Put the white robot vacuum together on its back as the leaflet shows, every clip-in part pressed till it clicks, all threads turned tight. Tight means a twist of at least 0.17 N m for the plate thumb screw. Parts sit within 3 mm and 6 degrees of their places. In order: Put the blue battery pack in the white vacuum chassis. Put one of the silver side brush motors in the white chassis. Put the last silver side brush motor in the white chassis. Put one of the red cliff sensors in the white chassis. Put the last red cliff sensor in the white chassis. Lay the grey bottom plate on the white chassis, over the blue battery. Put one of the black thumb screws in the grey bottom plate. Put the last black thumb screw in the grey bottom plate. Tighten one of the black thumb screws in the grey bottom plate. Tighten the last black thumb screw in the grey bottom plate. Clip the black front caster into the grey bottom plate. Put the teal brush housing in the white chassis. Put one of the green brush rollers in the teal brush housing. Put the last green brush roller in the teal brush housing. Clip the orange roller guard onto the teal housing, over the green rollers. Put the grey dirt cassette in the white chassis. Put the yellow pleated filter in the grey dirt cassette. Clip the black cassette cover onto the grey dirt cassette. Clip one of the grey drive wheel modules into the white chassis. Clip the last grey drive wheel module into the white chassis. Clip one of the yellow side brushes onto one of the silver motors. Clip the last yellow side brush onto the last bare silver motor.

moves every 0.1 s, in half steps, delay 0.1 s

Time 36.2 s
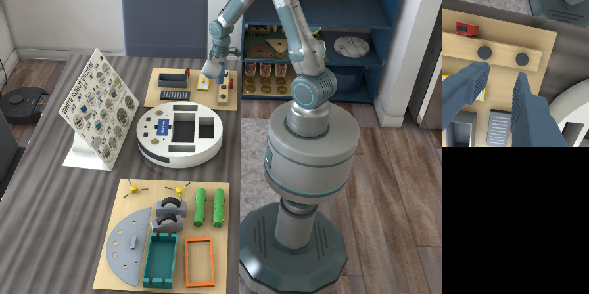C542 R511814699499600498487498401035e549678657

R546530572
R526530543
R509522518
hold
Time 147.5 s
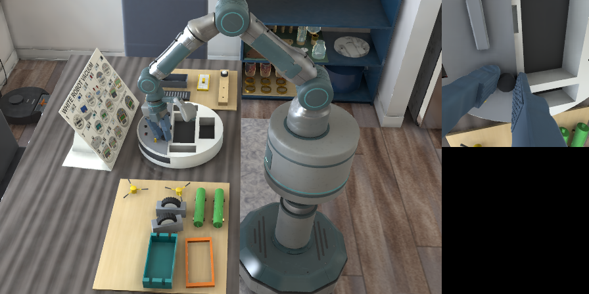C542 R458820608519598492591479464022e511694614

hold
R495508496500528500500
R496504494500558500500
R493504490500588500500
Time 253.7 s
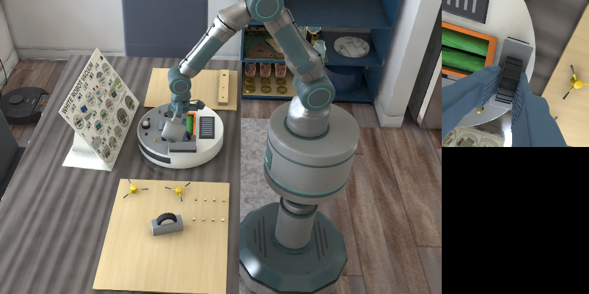C542 R473808593500600499501499400019e533676605

R496524500
R497524501
R496524500
R496518500
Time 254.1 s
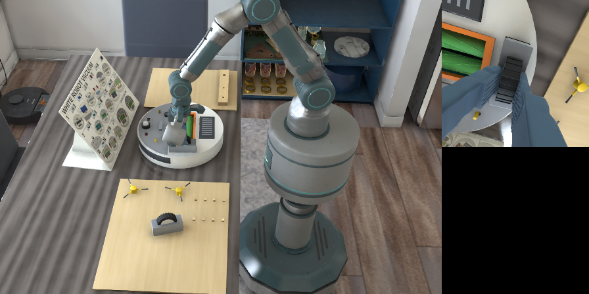C542 R473813593499600499501499400019e530678605

hold
hold
R496510500
R497522501
R497530501
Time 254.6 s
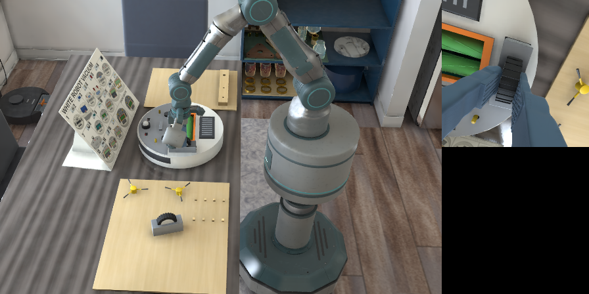C542 R473814593499600499501499400019e528679605

R496532498
R496528498
R496530500
R496530500
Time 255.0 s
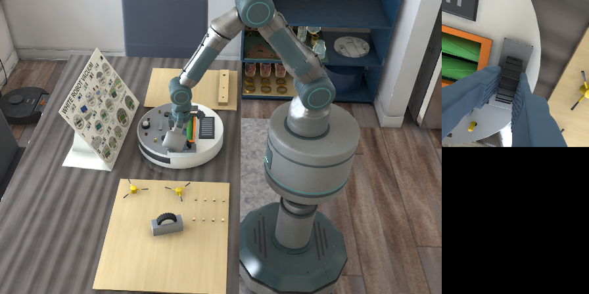C542 R473818593499600499501499400019e526681604

R497530501
R496528500
R498528499
R498530499
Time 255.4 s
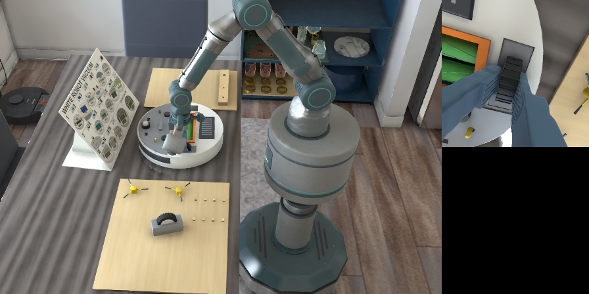C542 R473821593499600500501500400019e524682603

R498528499
R498518499
R498506499
R498504499
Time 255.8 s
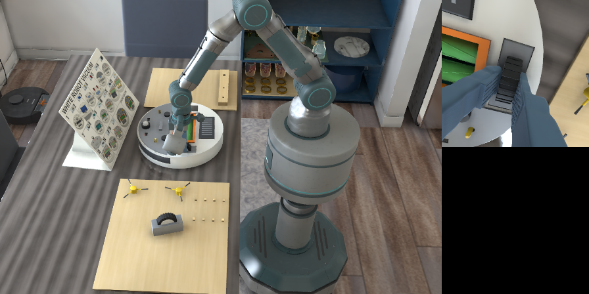C542 R473821593499600500501500400019e525682604

hold
hold
R496504498498500499510
R496504498500500500508
hold
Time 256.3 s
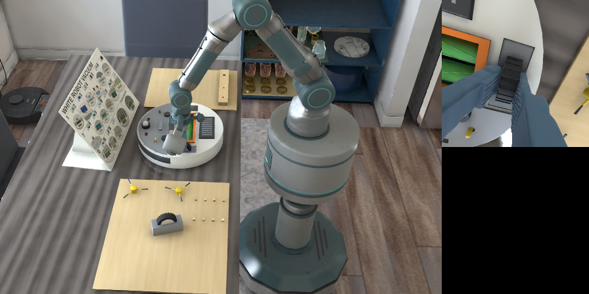C542 R473821593499600500501500400019e525682603

hold
R500502500
hold
hold
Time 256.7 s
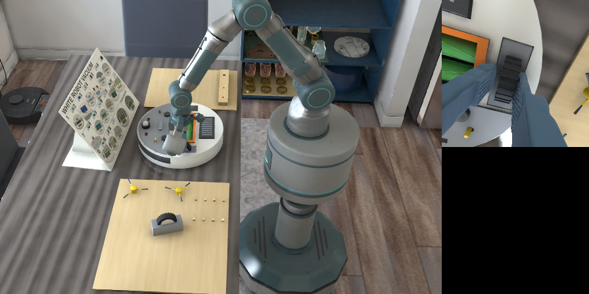C542 R473821593499600500501500400027e525682603

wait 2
R497484501
R497464501
R496442498
R496436489500498500506
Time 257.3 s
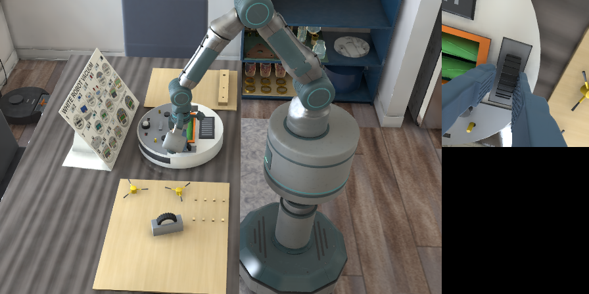C542 R473817593499600500501500400027e527680604

R492442459501496498500
R491458423499494497500
R488480389499490497500
R486494368498488499500
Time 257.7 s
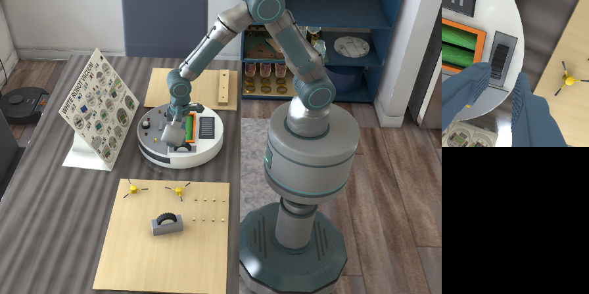C542 R472805585499600500503500400033e534676602

R484506358500488500500
R484510358498488499500
R484512358498486499500
R484512358496486500500
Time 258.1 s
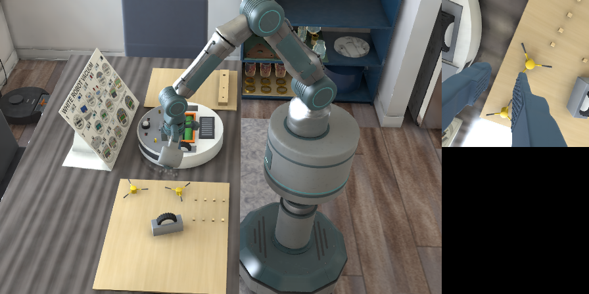C542 R469805554500600500512500401033e530683585

R484512358497488501500
R485516361497488501500
R486522364498488499500
R487528375496488498500
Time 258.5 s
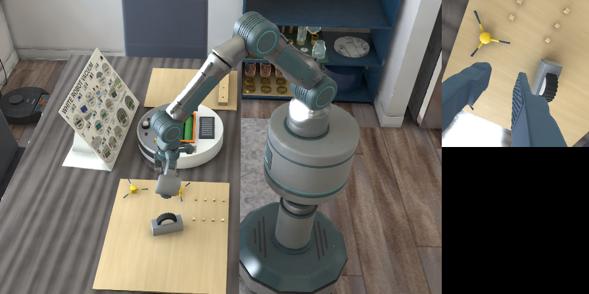C542 R467807529500600500520500402033e527690574

R488530411
R490530449496496500500
R494520480497498501500
hold
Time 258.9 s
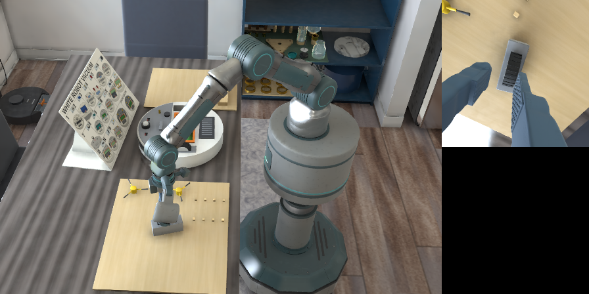C542 R465812510501600500525499403033e524701563

hold
hold
R497516501
R499526502
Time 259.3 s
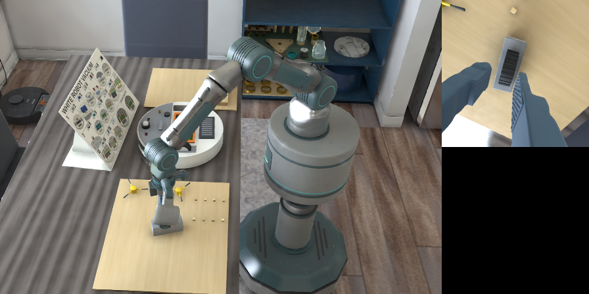C542 R465813509500600499526499403033e523702562

R499536502
R497536501497498501500
R497538501
R497536501
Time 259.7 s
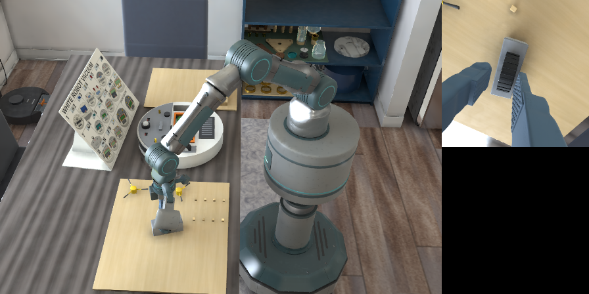C542 R466819509500600499526499404033e522704561

R497528503
R496520505
R496512505
hold
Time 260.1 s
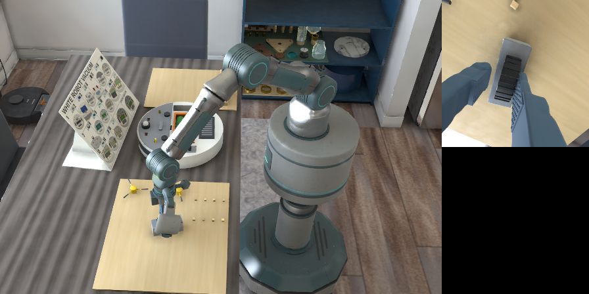C542 R465824510500600498527498404033e521706561

hold
R497502501500500500467
hold
hold
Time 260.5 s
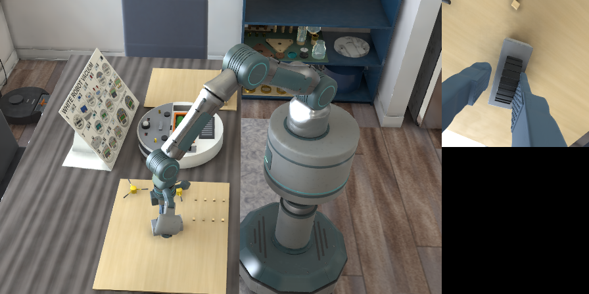C542 R465825510500600498527498404033e521706561

hold
hold
hold
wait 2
R497490501
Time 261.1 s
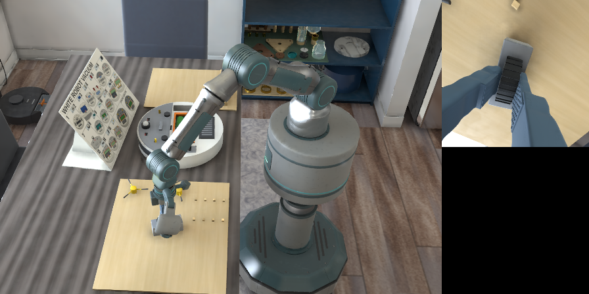C542 R465825510500600498527498404019e521706561

R497472501
R497444501
R497422501
R498420508
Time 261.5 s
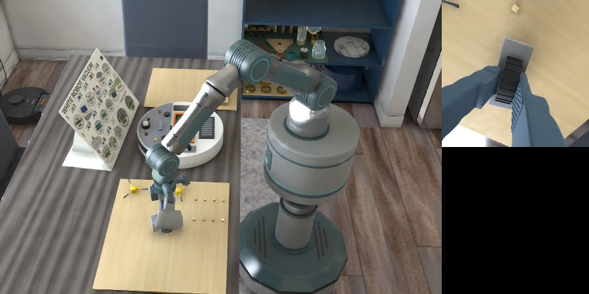C542 R465815510499600498527498404019e523701563

R499430522501502498500
R498446556501504498500
R499458592501506498500
R502472620500506500500
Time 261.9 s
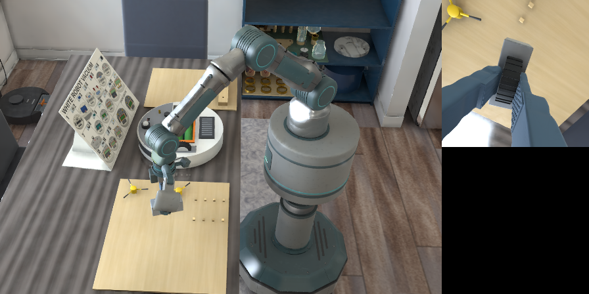C542 R466803520500600498525498403019e527692571

R503482631500506500500
R503492636502506501500
R503496636503508499500
R503496636503508499500
